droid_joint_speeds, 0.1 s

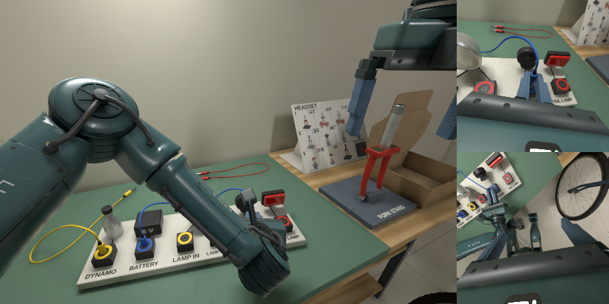R joints 152 36 -121 90 -43 101 -135, 396 -198 372, 1 0 -100, 0 -100 0, 110. L joints 113 -3 -128 112 40 -83 -45, 496 -16 92, 90 4 -44, 4 -100 0, 12. Torso joints 263. Base. Head 6 27. Camera 121 9 461, 89 9 -45, 10 -100 0

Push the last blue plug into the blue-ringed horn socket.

[0.00, 0.00, 0.00, 0.00, 0.00, 0.00, 0.00, 0.00, -0.12, -0.05, -0.08, -0.06, -0.09, -0.01, 0.07, 1.00, 0.000, 0.000, 0.000, 0.00, 0.00, 0.00]
